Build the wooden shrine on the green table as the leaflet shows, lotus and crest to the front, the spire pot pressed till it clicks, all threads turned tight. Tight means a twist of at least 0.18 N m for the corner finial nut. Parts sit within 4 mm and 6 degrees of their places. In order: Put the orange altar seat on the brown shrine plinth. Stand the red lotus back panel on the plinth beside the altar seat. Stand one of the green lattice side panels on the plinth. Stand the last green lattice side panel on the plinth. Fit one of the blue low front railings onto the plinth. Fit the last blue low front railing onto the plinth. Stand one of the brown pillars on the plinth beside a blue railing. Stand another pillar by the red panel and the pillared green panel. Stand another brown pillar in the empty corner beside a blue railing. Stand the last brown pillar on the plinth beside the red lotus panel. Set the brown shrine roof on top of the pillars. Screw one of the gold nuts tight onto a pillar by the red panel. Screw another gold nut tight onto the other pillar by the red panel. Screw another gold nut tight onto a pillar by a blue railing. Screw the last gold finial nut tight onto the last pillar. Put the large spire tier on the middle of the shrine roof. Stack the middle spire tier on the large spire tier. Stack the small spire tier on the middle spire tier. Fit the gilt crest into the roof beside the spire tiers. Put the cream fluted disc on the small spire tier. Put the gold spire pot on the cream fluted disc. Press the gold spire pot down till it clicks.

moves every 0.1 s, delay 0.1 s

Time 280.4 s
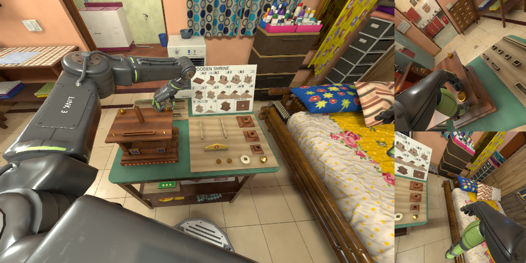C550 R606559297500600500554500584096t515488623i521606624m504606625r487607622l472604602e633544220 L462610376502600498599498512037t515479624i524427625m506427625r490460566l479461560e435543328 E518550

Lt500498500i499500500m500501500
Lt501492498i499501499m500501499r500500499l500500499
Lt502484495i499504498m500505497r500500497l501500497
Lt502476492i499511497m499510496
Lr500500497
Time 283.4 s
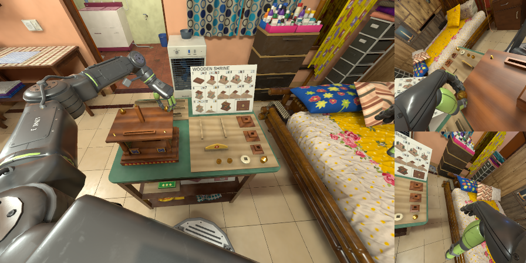C550 R607559298500600500554500584096t515488623i521606624m504606625r487607622l472604602e634544220 L462609377502600501407502536017t516469624i523438624m507437625r490458556l478458551e411556319 E518550

L502500498499552501500
L502499498499546501500
L502500497499538501500
L501499497499524501500
hold
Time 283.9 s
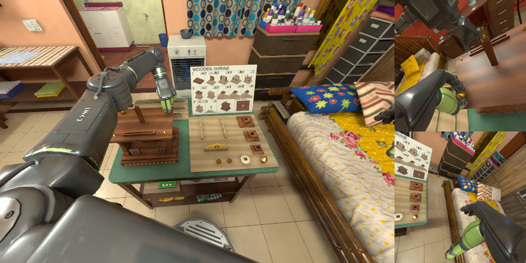C550 R606559298500600500554500584096t515488623i521606624m504606625r487607622l472604602e633544220 L462611377503600500462501593017t516469624i523438624m507437625r490458556l478458551e441556329 E518550

hold
Lt501478492i499508498r500499500
L501499497500499501500t500489497i499504499m500505498
L501499498500498501500t500501500i500499500m500499500r500501500
L500499498500498500500t500502500i500498500m500498500r500501500
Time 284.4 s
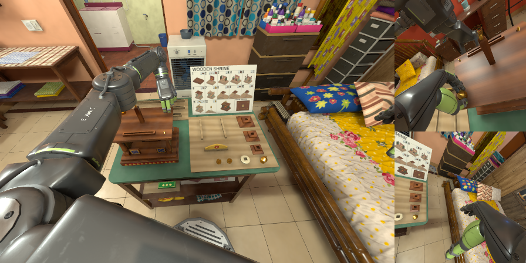C550 R606559297500600500554500584096t515488623i521606624m504606625r487607622l472604602e634544220 L463610376502600500464501593018t516469624i524437625m507436625r490457556l478458551e445556329 E518550

L500499498500494500500t500504500i500496500m500496500
L500498498500476500500t499509500i500491500m500492500r500501502l500501502e468496496
L499497498500457500500t499510500i500491500r500501504l500501503
L497497498500447499500t499506500i500495500r500501507l501502506e431496482
L497497498500445499500l500501504
